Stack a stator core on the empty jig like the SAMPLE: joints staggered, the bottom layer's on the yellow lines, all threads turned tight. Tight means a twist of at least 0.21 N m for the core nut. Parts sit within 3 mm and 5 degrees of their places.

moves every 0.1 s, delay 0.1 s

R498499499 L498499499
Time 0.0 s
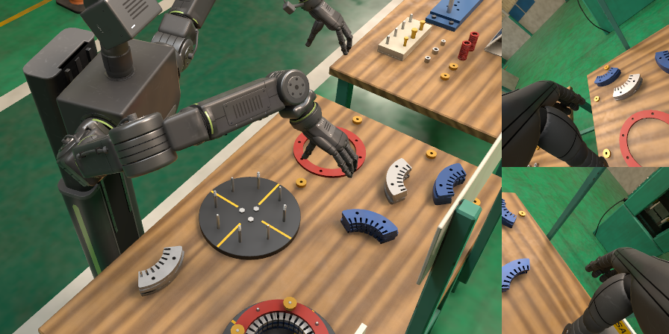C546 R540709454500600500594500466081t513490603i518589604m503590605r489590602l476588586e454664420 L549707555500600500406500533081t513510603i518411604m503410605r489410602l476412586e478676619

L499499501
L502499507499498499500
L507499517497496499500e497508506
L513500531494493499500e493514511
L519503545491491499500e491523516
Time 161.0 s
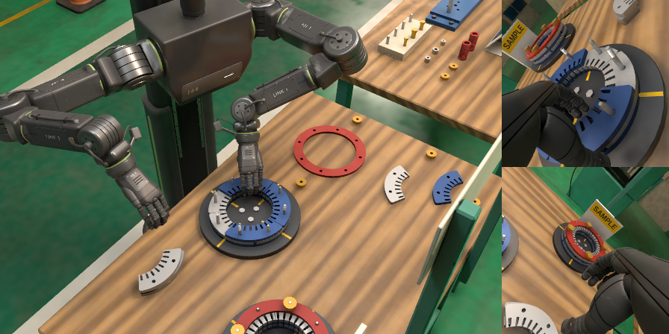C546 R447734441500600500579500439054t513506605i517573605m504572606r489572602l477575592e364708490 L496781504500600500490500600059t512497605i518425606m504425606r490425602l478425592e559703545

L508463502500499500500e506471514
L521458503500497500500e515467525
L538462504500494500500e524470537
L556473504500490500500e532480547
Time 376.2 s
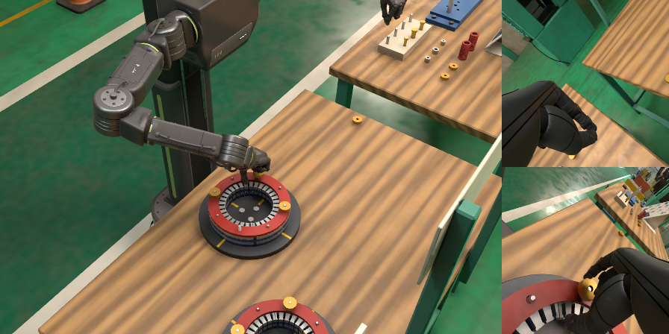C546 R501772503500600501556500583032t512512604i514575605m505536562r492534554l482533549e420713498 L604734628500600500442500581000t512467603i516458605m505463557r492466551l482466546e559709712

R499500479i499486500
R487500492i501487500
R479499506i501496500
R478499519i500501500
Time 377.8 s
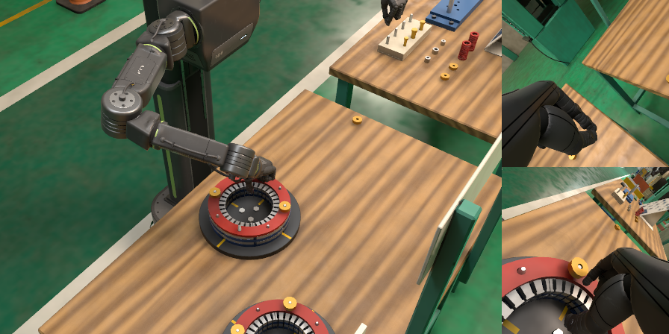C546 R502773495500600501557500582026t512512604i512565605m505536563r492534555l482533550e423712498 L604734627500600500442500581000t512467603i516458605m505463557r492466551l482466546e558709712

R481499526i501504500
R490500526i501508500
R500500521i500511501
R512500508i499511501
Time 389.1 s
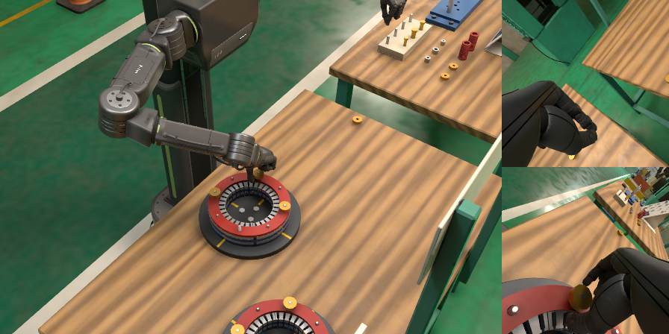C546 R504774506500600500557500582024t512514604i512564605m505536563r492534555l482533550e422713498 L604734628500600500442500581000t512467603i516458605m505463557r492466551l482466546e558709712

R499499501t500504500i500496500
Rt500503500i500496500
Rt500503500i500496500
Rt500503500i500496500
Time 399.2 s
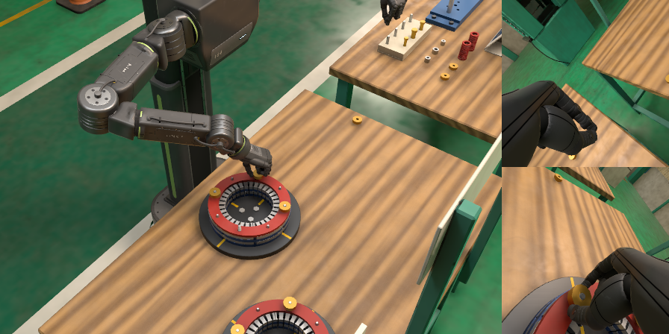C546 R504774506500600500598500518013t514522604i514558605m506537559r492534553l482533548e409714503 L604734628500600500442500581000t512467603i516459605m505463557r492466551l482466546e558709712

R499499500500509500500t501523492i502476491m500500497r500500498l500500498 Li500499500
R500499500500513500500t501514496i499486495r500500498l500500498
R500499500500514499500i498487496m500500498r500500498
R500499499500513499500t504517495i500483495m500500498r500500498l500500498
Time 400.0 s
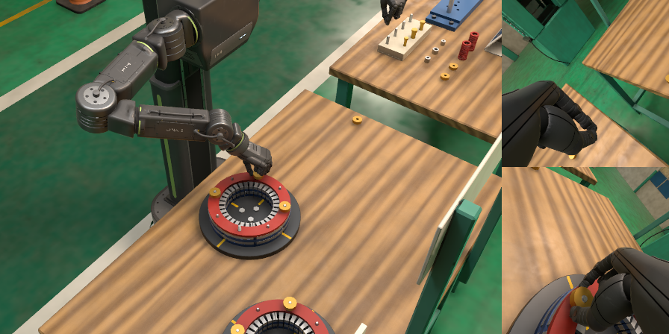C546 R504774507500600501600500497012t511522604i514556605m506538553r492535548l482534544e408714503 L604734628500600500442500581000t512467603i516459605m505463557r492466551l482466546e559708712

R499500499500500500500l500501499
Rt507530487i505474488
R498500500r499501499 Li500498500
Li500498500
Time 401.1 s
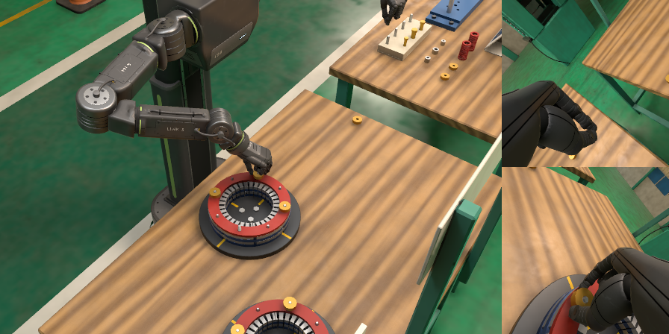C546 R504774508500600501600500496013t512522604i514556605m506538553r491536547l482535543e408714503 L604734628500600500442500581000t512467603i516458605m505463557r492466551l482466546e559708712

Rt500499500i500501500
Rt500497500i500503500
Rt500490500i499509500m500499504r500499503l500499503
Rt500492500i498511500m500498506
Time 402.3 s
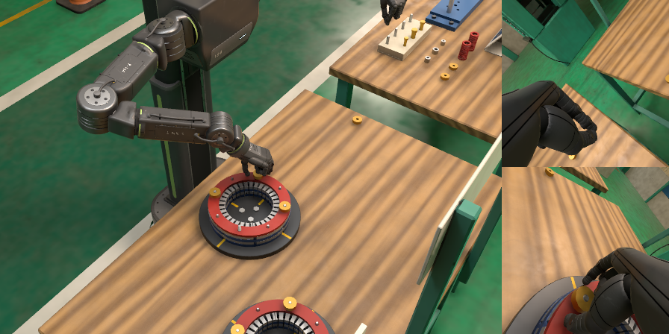C546 R504774507499600501599501516028t513512604i513567605m506536562r491534554l482533548e409714503 L604734628500600500442500581000t512467603i516458605m505463557r492466551l482466546e558709712

R501498500501448498500l500500501
R501497501501467498500
Rl501500501
hold
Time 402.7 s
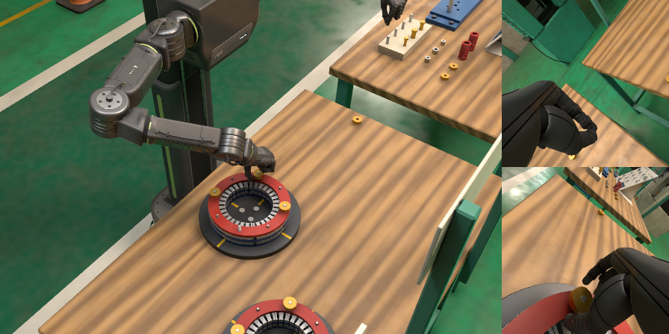C546 R504774507500600501577499564027t513512604i513567605m506536562r491534555l482533549e416714500 L604734628500600500442500581000t512467603i516458605m505463557r492466551l482466546e558709712

hold
hold
Rt500504500i500496500
R500500500500502500500t500505500
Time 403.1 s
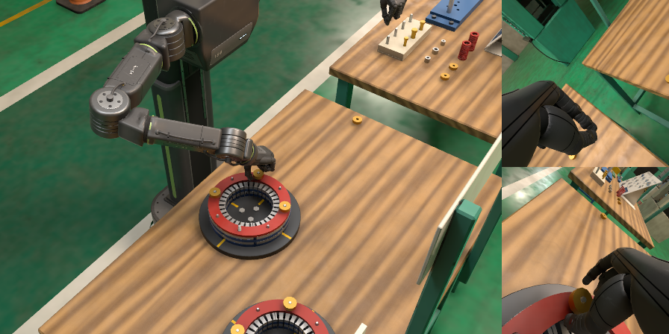C546 R504774507500600501576499565027t513512604i513567605m506536562r491534555l482533550e417714500 L604734628500600500442500581000t512467603i516458605m505463557r492466551l482466546e558709712

Ri500495500
R499500499499502500500t500504500i500496500
R498499497t500503500i500496500
Rt500503500i500496500
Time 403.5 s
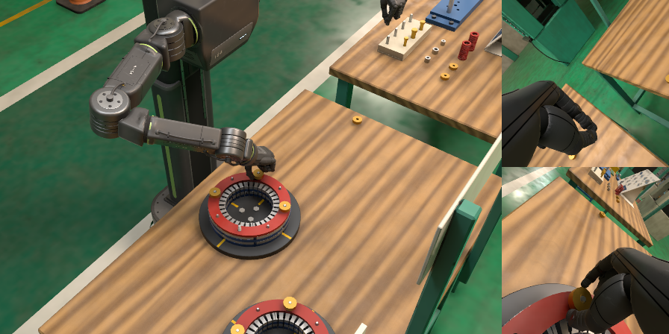C546 R504774507500600501577499564020t513517604i513562605m506536562r491534555l482533550e417714500 L604734628500600500442500581000t512467603i516458605m505463557r492466551l482466546e558709712

Rt500503500i500496500
Rt500503500i500496500 Li500499500
Rt500503500i500501500
Rt500504500
Rt500507499i501490498
Rt501519494i502478493m500500498r500500498l500500498
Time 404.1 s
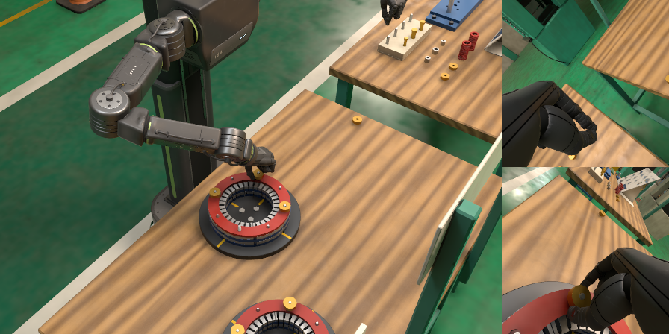C546 R504774506500600500577500564015t513521604i513560605m506536562r491534555l482533550e416714500 L604734628500600500442500581000t512467603i516458605m505463557r492466551l482466546e558709712

R500500501499502500500t503529488i505469487m500500497
R500500501499508500500t503529487i505470486r500500497
R500499500500512500500t503530487i506469486m500500497l501500498
R499499500500514499500r500500498
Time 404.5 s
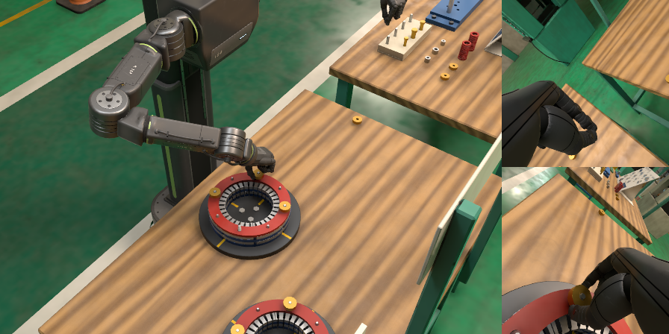C546 R504774506500600500579500562011t513523604i513556605m506536560r491534553l482533548e416714500 L604734628500600500442500581000t512467603i516458605m505463557r492466551l482466546e558709712

R499499500500513499500m500500497r500500498l501500498
R499499500500511500500t505531487r500500498l500500498
R500499500500510500500
R500499500500510500500m500500497r500501498l500500498
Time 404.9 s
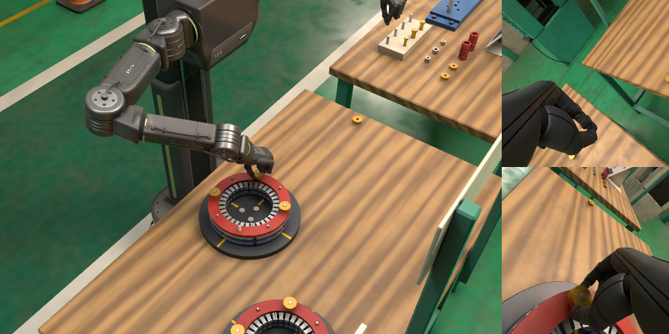C546 R504774506500600500587500550011t510522604i513556605m506536556r492534551l482533546e413714501 L604734628500600500442500581000t512467603i516458605m505463557r492466551l482466546e558709712

R500499500500510500500
R499499499500511500500 Li500499500
R499499499500511500500t509531487m500501499r500501498l500501499
R500499499500511499500
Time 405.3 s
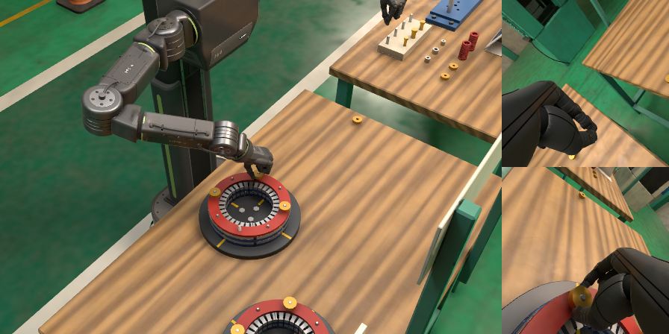C546 R504774506500600500592500540011t508523604i514556605m506536553r492535549l482533544e412714501 L604734628500600500442500581000t512467603i516458605m505463557r492466551l482466546e559709712

R500499499500510499500t511531486m500501499
R499499499500508500500
R499500499500506500500
R499500499500505500500t513531487i504471487r500501499l500501500
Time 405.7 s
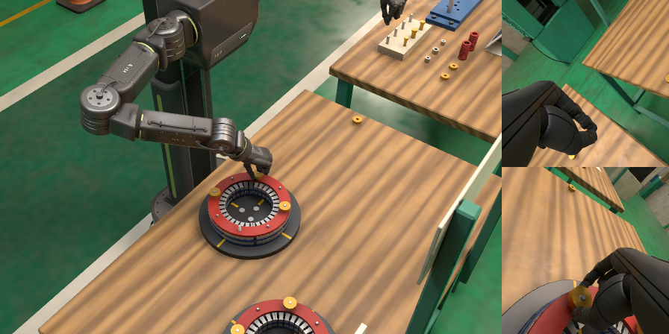C546 R504774506500600500595500530012t507522604i514556605m506538552r492535547l482534543e410714502 L604734628500600500442500581000t512467603i516458605m505463557r492466551l482466546e559708712

R499499499500504500500
R499499499500504500500
R499499499499504500500t514531486
R499500499499504500500
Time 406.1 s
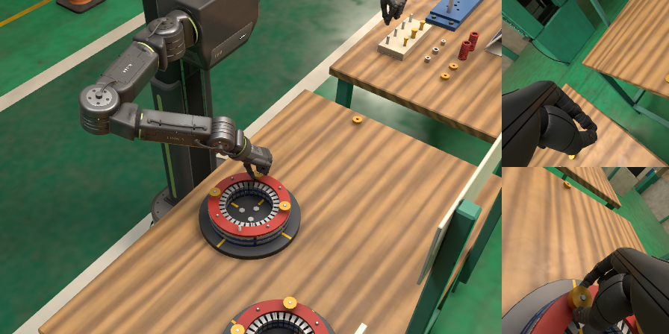C546 R504774506500600500596500527012t507522604i514556605m506538552r492536547l481535543e410714502 L604734628500600500442500581000t512467603i516458605m505463557r492466551l482466546e559709712

R499500499500504500500 Li500499500
R499500499500504500500t515532486
R499499499500504500500
R499499500500504500500t516532486
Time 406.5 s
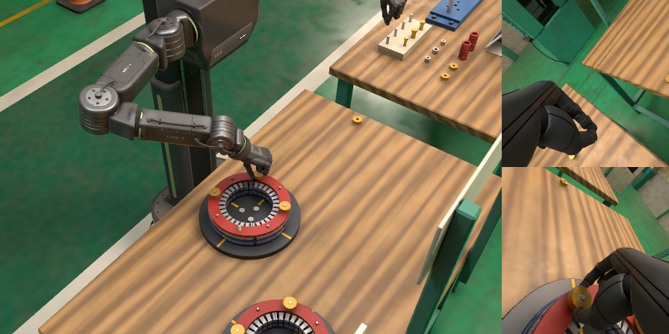C546 R504774506500600500597500523012t507522604i514556605m506538552r492536547l481535543e410714502 L604734628500600500442500581000t512467603i516458605m505463557r492466551l482466546e558709712

R499499500500504500500
R499500500500505500500
Rt517532485
R499500500500505500500
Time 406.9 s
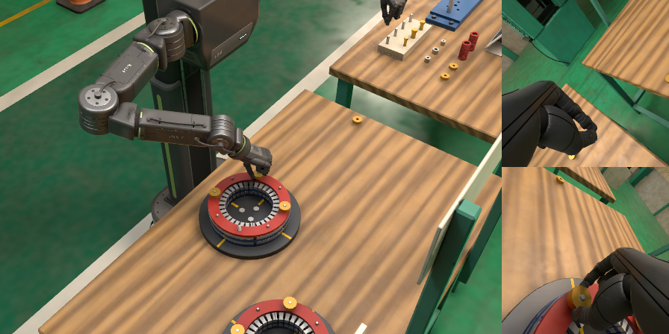C546 R504774506500600500598500520012t508522604i514556605m506538552r492536547l481535543e409714503 L604734628500600500442500581000t512467603i516458605m505463557r492466551l482466546e559709712

R499499500500504500500
R499499500500505500500
R499499500500500500500 Li500499500
Rt517533484i504472487
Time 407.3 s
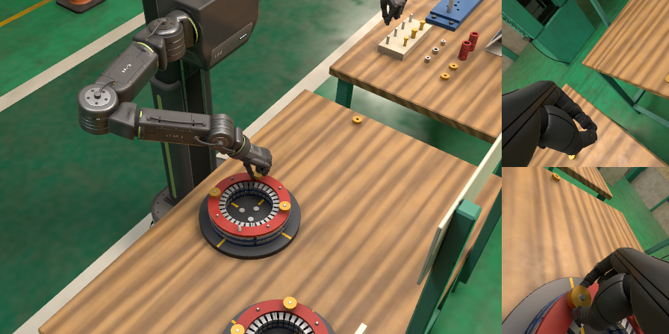C546 R504774506500600500599500516012t509522604i514556605m506538552r492536547l481535543e409714503 L604734628500600500442500581000t512467603i516458605m505463557r492466551l482466546e558709712

hold
hold
R499500501
Rt515532486i504472488
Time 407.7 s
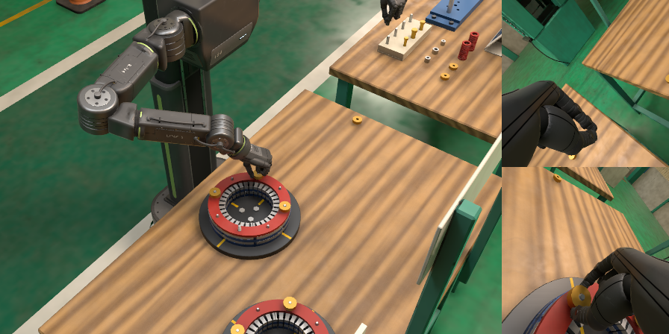C546 R504774506500600500598500518012t510522604i514556605m506538552r492536547l481535543e409714503 L604734628500600500442500581000t512467603i516458605m505463557r492466551l482466546e558709712

Rt509516496i501486496
Rt500500499i501500500
Rt500499500i500501500
Rt501499500i500502500
Rt501499500 Li500499500
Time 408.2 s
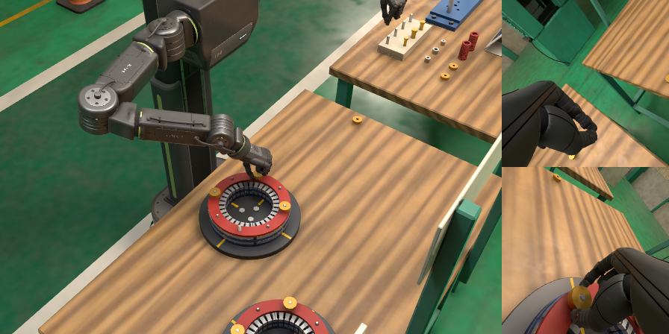C546 R504774506500600500598500517015t509520604i514558606m506538552r492536547l481535543e409714503 L604734628500600500442500581000t512467603i516458605m505463557r492466551l482466546e558709712

Rt501498500i500503500
Rt502491500i499509500m500499504r500499501l500500502
Rt503491500i499510500m500498506r500498505l501498504
Rt502495500i499505500m500499507r500499504l501497504
Rm500500505r500499506l500499504
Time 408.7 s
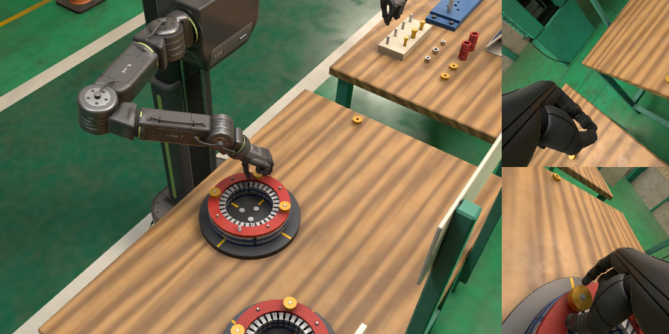C546 R504774506500600500599500517028t512511604i513568606m506536557r492535550l482534546e409714503 L604734628500600500442500581000t512467603i516458605m505463557r492466551l482466546e558709712

Rm500501504
Rr500499504l500500501
R499494500r500500502l501500501
R499486500l501499501
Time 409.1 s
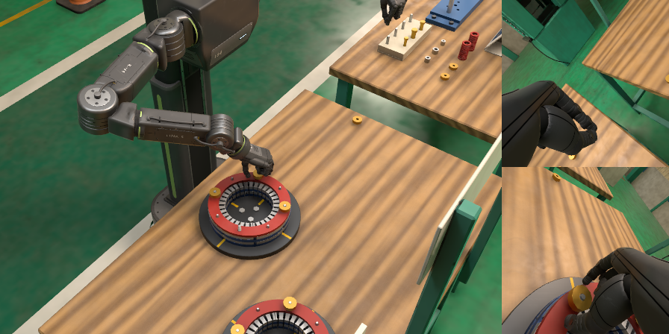C546 R504774506500600500599500517028t512511604i513567606m506537562r492534555l482533549e409714503 L604734628500600500442500581000t512467603i516458605m505463557r492466551l482466546e558709712

R502478503l500500501 Li500499500
R507474508500499500500l500500501
R519478519500498500500
R533486531500497500500
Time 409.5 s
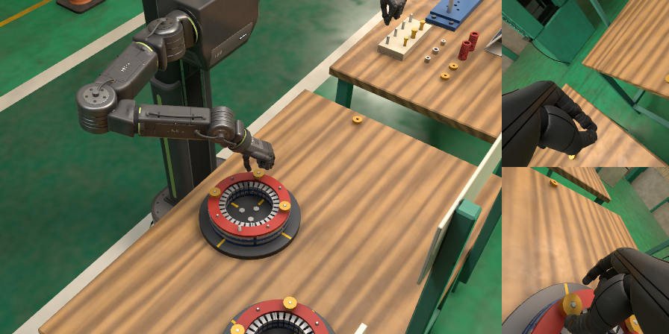C546 R506767507500600500599500517028t512511604i513567606m506537562r492534556l482533550e409714503 L604734628500600500442500581000t512467603i516458605m505463557r492466551l482466546e558709712

R547493544500495500500
R556498552500495500500e569497481
R561499558500494499500e579494486
R563499560500494499500e586495492
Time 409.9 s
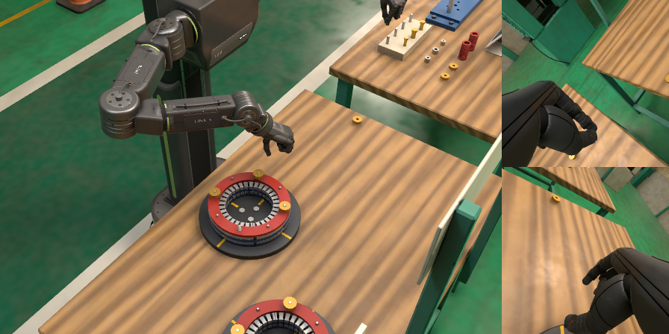C546 R518765518500600500598500521028t512511604i513567606m506537562r492534556l482533550e423713498 L604734628500600500442500581000t512467603i516458605m505463557r492466551l482466546e559708712

R564499561500493499500
R564499561500494499500
R564499562500494499500 Li500499500
R564500562500494499500e586501524
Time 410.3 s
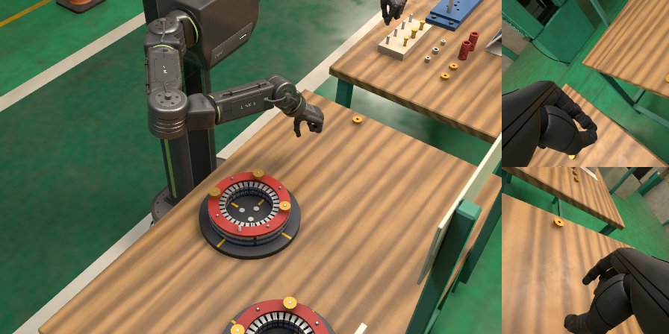C546 R542765540499600500596501529028t512511604i513567606m506537562r492534556l482533550e451712496 L604734628500600500442500581000t512467603i516458605m505463557r492466551l482466546e558709712

R565499561500494499500e582500531
R565500561500494499500e578501538
R563505560500494499500e573505545
R562513559500494499500
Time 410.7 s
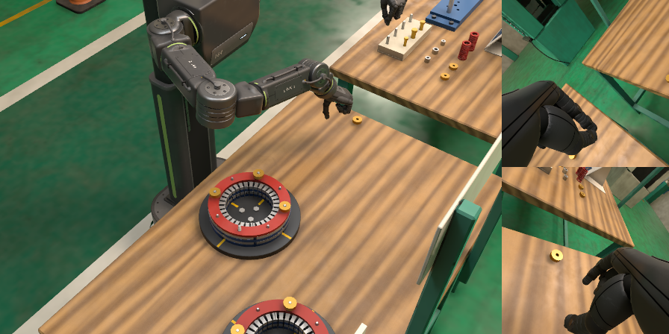C546 R560765557499600500594501534028t512511604i513567606m506537562r492534556l482533550e479712504 L604734628500600500442500581000t512467603i516458605m505463557r492466551l482466546e558709712

R554527551500494499500
R543541541
R528546527500497498500
R515541514
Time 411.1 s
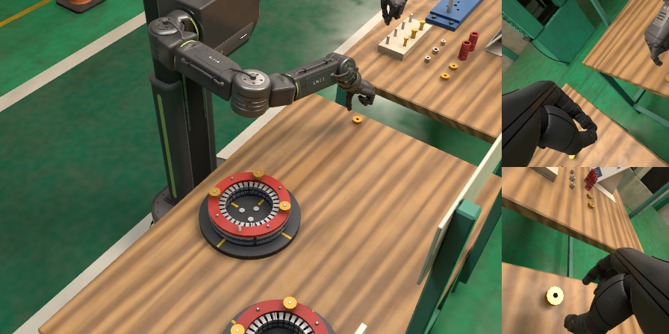C546 R580774575498600500591501541028t512511604i513567606m506537562r492534556l482533550e498717520 L604734628500600500442500581000t512467603i516458605m505463557r492466551l482466546e558709712

R506529505 Li500499500
hold
hold
hold
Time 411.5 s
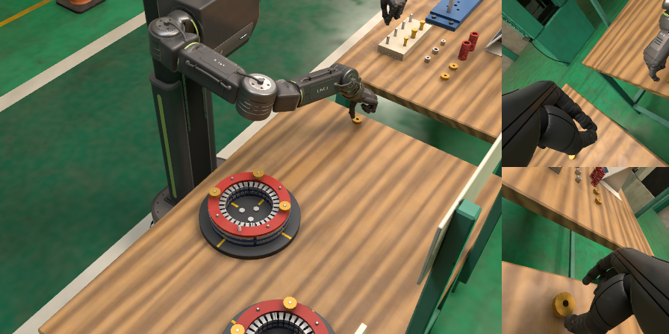C546 R583783578500600500591500542028t512511604i513567606m506537562r492534556l482533550e502724525 L604734628500600500442500581000t512467603i516458605m505463557r492466551l482466546e558709712

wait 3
R498499499
hold
R498499499
R498499499 Li500499500
hold
hold
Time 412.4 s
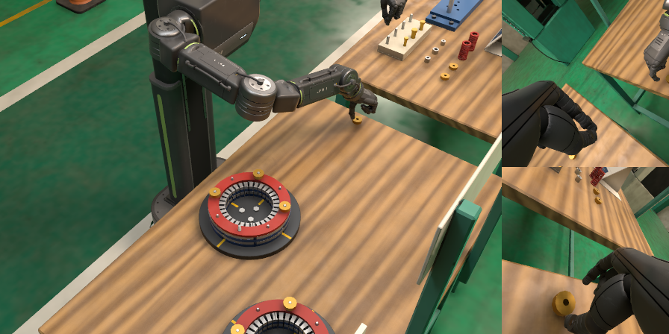C546 R583783577500600500591500542028t512511604i513567606m506537562r492534556l482533550e502724525 L604734628500600500442500581000t512467603i516458605m505463557r492466551l482466546e558709712

R498500500
R495502501
R492505503500499500500e499500499
R492510503e501502501
R494514502
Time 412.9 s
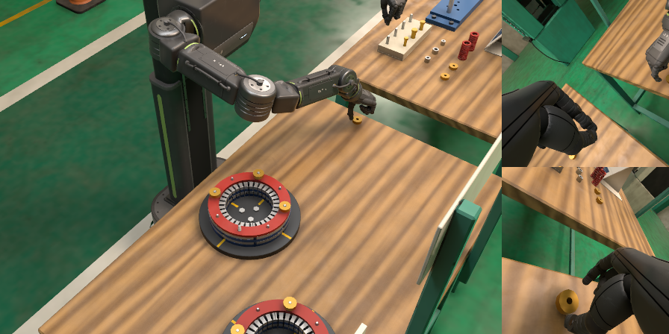C546 R582784578500600500591500542028t512511604i513567606m506537562r492534556l482533550e501725525 L604734628500600500442500581000t512467603i516458605m505463557r492466551l482466546e558709712

R497514501
R498512500
Li500499500
hold
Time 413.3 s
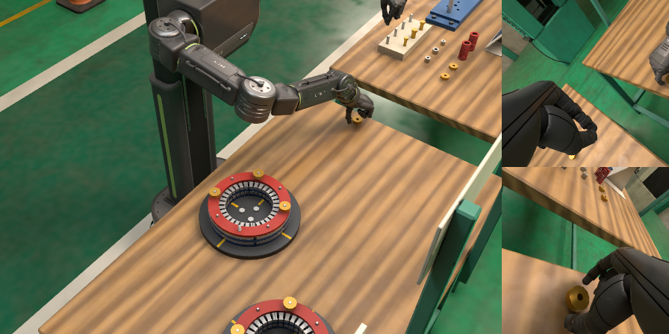C546 R581789578500600500590500543028t512511604i513567606m506537562r492534556l482533550e501726525 L604734628500600500442500581000t512467603i516458605m505463557r492466551l482466546e558709712

hold
hold
Rt501503501i500497500
Rt501505501i500495500
Ri500495500
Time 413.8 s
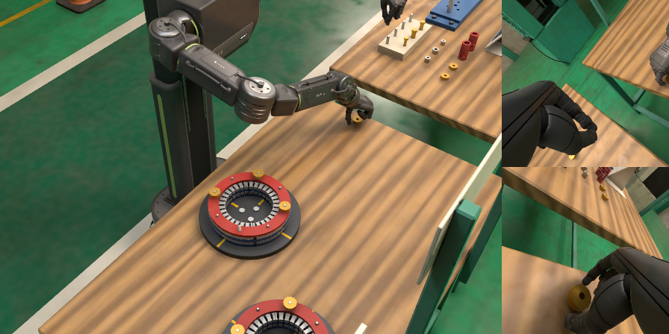C546 R581789578500600500591500543026t512513605i513566606m506537562r492534556l482533550e501727525 L604734628500600500442500581000t512467603i516458605m505463557r492466551l482466546e558709712

Rt500505500i500494500
Rt500506500i500494500
Rt500506500i500494500
Rt500506500i500494500 Li500499500
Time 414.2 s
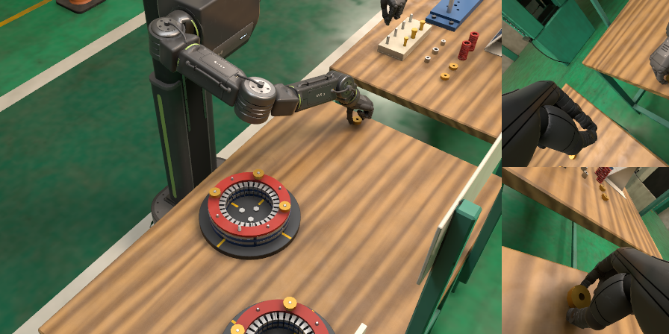C546 R581789578500600500591500543016t513519605i513559606m506537562r492534556l482533550e501727525 L604734628500600500442500581000t512467603i516458605m505463557r492466551l482466546e558709712

Rt500504499i500495499
Rt500511497i501489497m500500499r500500498l500500499
Rt501518494i502483494m500500497l500500498
R498498499t502519494i503482494r500500497l501500498
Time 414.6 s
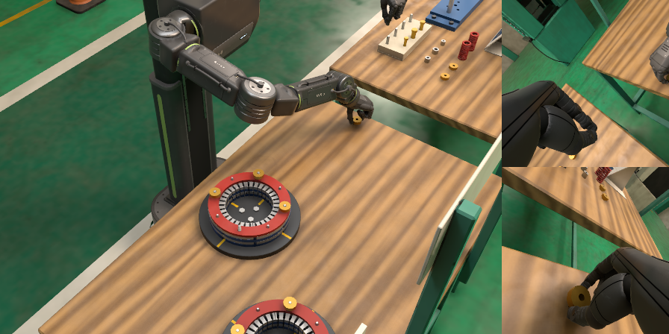C546 R581789578500600500591500543014t513520605i512557606m506537562r492534555l482533550e501727525 L604734628500600500442500581000t512467603i516458605m505463557r492466551l482466546e558709712

R494492495t501520494i503481494m500500497l501500498
R489484487m500500497r500500498l501500498
R479470474r500500498l500500498
R469457461m500500497r500500498l500500498
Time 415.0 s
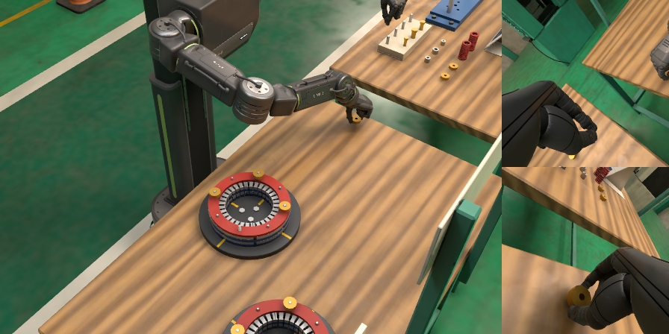C546 R580787576500600500591500542013t513521605i512557605m506537557r492534552l483533547e500726523 L604734628500600500442500581000t512467603i516458605m505463557r492466551l482466546e558709712

R460447448e454467454
R453443441m500500498r500500498l500500498e444466453 Li500499500
R450448437m500500498r500500498e438470456
R449456436e434477463 Le501499499
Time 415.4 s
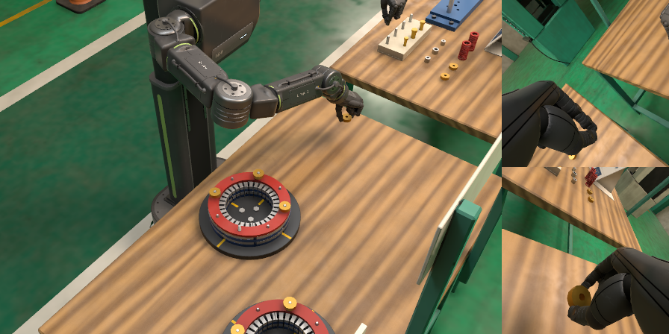C546 R567771560501600500591499542013t513521605i512556605m506537555r492534550l482533545e487717510 L604734628500600500442500581000t512467603i516458605m505463557r492466551l482466546e558709712

R449471435e433488469
R449484434m500501499r499501499l500501499e432495475
R449493434e432500481 Le501498499
R448497434e434502487
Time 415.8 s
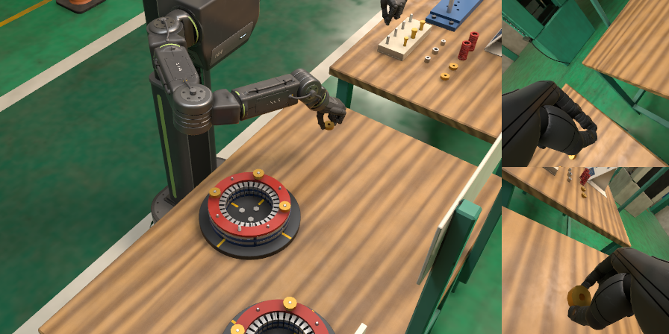C546 R554762542501600500591499542013t513521605i512556605m506537553r492534548l482533544e465711499 L604734628500600499442500581000t512467603i516458605m505463557r492466551l482466546e558708712

R448499434
R448499434r500501499l500501499
R449500434
R449500434 Li500499500
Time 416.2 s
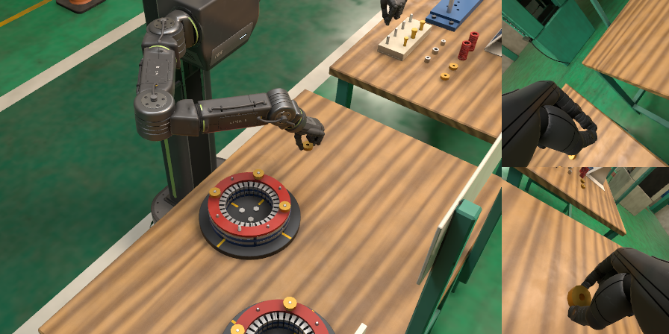C546 R537761521501600500591499542013t513521605i512556605m506538553r491535548l482534543e444712495 L604734628500600500442500581000t512467603i516458605m505463557r492466551l482466546e558709712

R449500434
R448499434e458501506
R448499434e465499507
R449499435e470499507
